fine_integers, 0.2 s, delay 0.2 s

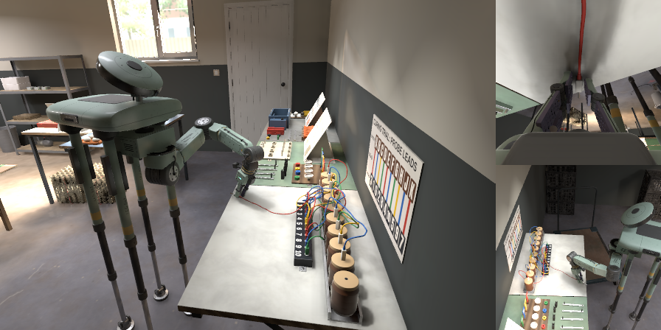R 439 265 845, -40 7 -91, -18 -98 0, 20. Base. Camera 1137 -781 1501, -49 79 -38, 86 51 -3
43882,26470,84542,-30225,2726,6472,1980,0,0,0

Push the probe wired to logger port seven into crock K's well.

43877,26467,84445,-30230,2740,6461,0,-4,0,0
